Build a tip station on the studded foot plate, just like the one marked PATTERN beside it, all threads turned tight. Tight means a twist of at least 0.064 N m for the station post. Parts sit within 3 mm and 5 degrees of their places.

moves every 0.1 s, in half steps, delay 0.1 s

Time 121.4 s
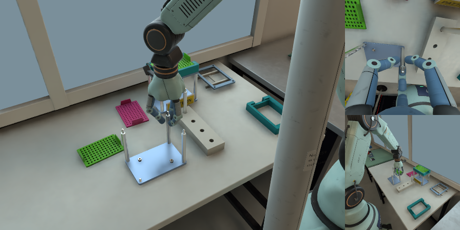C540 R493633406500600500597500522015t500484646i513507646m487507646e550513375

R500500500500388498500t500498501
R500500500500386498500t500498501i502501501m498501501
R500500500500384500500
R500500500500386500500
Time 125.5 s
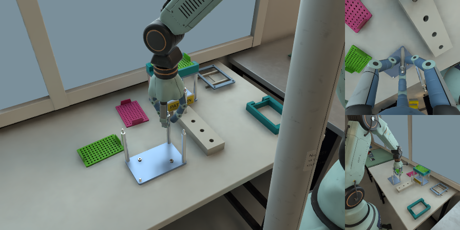C540 R493634406500600500575500434013t500486647i512507647m487507646e550513375

R500500500500514500500t500501499i497498498m501499499
R500500500500554500500t500504497i493496496m504498497
R500500500500594502500t500507496i490494494m507496495
R500500500500612502500t500508496i489494493m509495495
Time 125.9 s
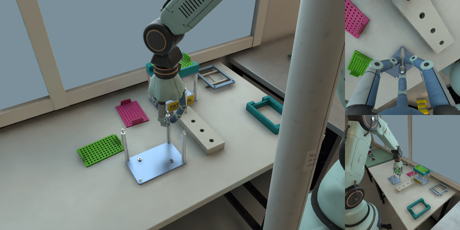C540 R494634406500600500561500420009t500488646i511506647m489506646e550513375

R500500500500616500500t500509495i487494492m509494494
R500498500500618500500t500510495i486493492m511493494
R500498500500620500500i486493491m511493493
R500498500500618502500
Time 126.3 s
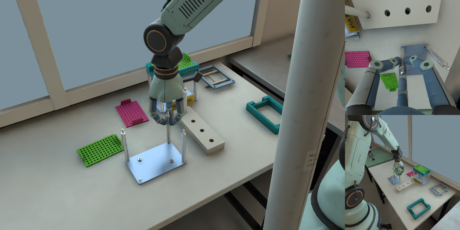C540 R494634406500600500479500402006t500489646i510505646m490506645e550513375

R500498500500618502500
R500498500500616500500
R500498500500618500500
R500498500500618502500
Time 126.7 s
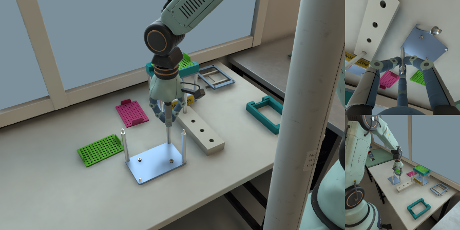C540 R494634406500600500411500455006t500489646i510505646m490506645e550513375

R500498500500620502500
R500498500500618500500
R500498500500620500500
R500498500500620502500
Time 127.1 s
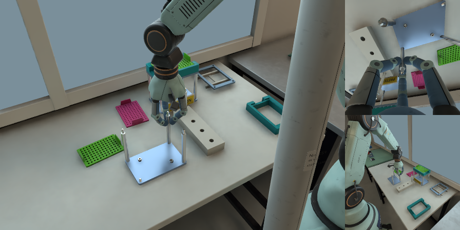C540 R494634406500600500409500541006t500489646i510505646m490506645e550514375

R500498500500618502500
R500498500500618502500
R500498500500616500500
R500498500500620500500
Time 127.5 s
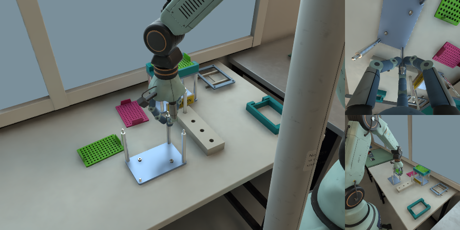C540 R494634406500600500474500597006t500489646i510505646m490506645e550513375

R500498500500618502500
R500498500500618502500
R500498500500618500500
R500498500500618500500
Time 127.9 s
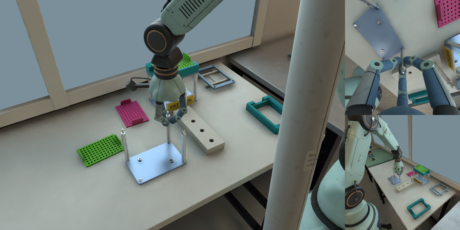C540 R494634406500600500560500580006t500489646i510505646m490506645e550514375

R500498500500618500500
R500498500502618502500
R500498500502612500500
R500496498500568500500
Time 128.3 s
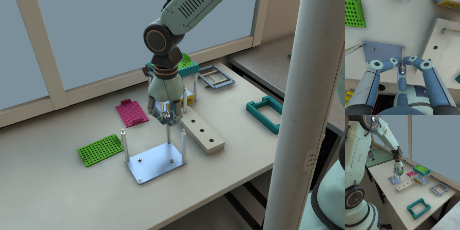C540 R494634406500600500600500504006t500489646i510505646m490506645e550514375

Ri485494492m510492494
R500498500500504500500t500508496i487495493m508493495
Rt500506497i489496494m506495497
hold
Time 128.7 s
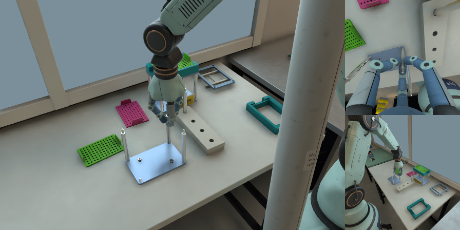C540 R494634406500600500597500474006t500489646i509506646m490506645e550514375

Ri490495494
Rm507495496
R500496498
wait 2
R500496498500498500500t500505497i491496495m506496496
R500496498500492500500t500502499i497499499m502499499
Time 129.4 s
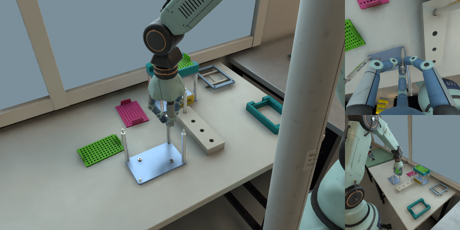C540 R493634406500600500597500474007t500489646i510506646m490506646e550514375

R500496498500474500500t500499500i501501500m499501500
R500496498500452500500t500497500i503501500m497502500
R502498500500422500500t500495500i504502499m495503500
R502500500500400500500t500494500i505502499m495503500
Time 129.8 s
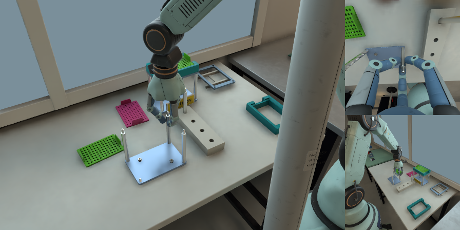C540 R493633406500600500600500501012t500487646i512508647m488507646e550513375

R500500500500388500500m497502501
R500500500500386498500m498501501
R500500500500386498500t500499501
R500502500500386500500
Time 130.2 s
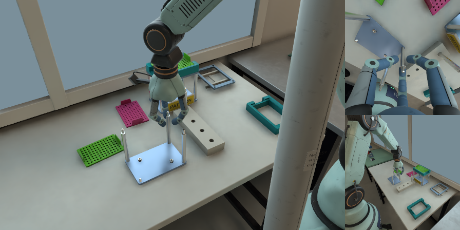C540 R494633406500600500566500575021t500482646i516509646m484509646e550513375

R500500500500384500500
R500500500500386498500
R500500500500386498500
R500500500498388498500
